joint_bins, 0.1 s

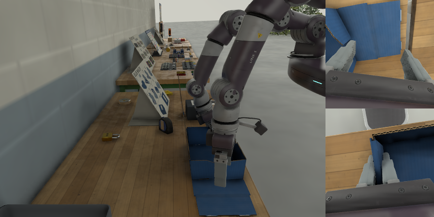R joints -11 74 7 74 9 49 3, 423 -92 39, -42 4 -91, 1 100 4, 16. L joints 8 52 17 88 0 23 -29, 479 248 101, -1 0 -100, 35 94 0, 94. Torso joints 814. Base. Camera 629 848 505, 1 -94 -34, -100 0 -4

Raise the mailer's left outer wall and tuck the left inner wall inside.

130 127 129 129 132 126 123 25 128 128 128 128 128 128 128 255 128 128 128 128
